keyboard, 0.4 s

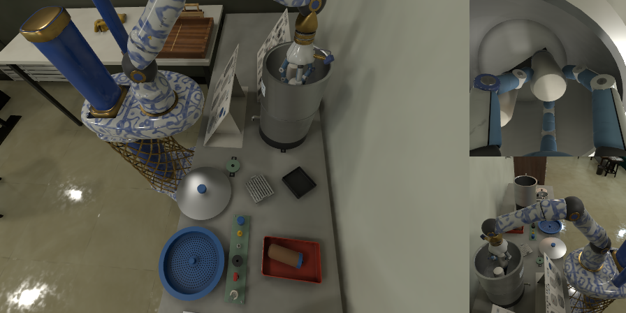R 178 544 590, -2 99 -15, -91 -8 -40, 44, tips 0 -30 145, 28 15 148, -23 16 145. Camera 1593, -6 87 48, 100 7 0

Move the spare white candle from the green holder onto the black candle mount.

> a1 f3 s1 k1 e29 l4 x15 index -1 1 -1 middle -2 1 1
